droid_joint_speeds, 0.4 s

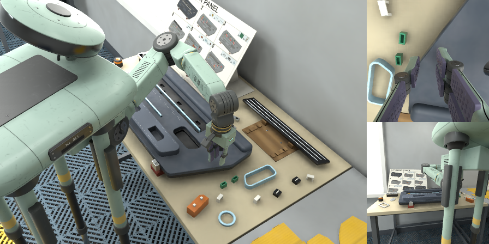R joints -9 106 77 126 69 91 67, 426 -310 918, 0 1 -100, 9 100 0, 24. Torso joints 618. Base. Camera -319 -746 1903, 57 45 -69, 62 -78 0

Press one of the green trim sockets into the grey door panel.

[0.38, -0.08, 0.23, -0.13, 0.20, -0.09, 0.24, 0.80, 0.000, 0.000, 0.000, 0.000]
